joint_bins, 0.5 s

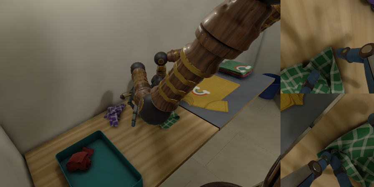R joints 25 42 -84 69 42 -79 -46, 676 -68 49, 0 0 -100, -3 100 0, 0, tips 0 -2 180, 115 0 177, 5 14 180, -123 0 175. L joints 28 29 -64 73 26 -87 -116, 664 114 50, -1 0 -100, 85 53 -1, 57, tips 0 38 179, 146 0 157, 0 -38 179, -140 0 163. Torso joints 597. Base. Camera -43 625 778, 67 -48 -57, -63 -78 -8

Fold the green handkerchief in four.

128 128 128 128 128 128 128 0 128 128 128 128 128 128 128 128 128 128 128 128 120 130 128 108 131 145 117 53 128 123 128 128 128 128 128 134 128 128 128 128 128 128 128 128
